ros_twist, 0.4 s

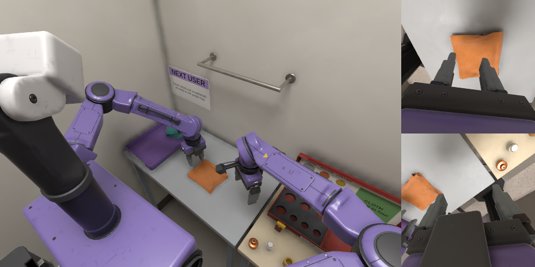R 420 -128 1000, 1 1 -100, -59 -81 -1, 90. L 483 148 907, 1 -1 -100, 91 -41 1, 46. Base. Camera 34 -278 1638, 56 48 -68, 60 -80 -7

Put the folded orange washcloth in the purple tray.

right_twist: {linear: {x: 0.000, y: -0.002, z: 0.001}, angular: {x: 0.00, y: 0.00, z: 0.01}}
right_gripper: {position: 0.090}
left_twist: {linear: {x: -0.059, y: -0.118, z: -0.090}, angular: {x: -0.03, y: -0.07, z: 0.41}}
left_gripper: {position: 0.046}
cmd_vel: {linear: {x: 0.000, y: 0.000}, angular: {z: 0.000}}
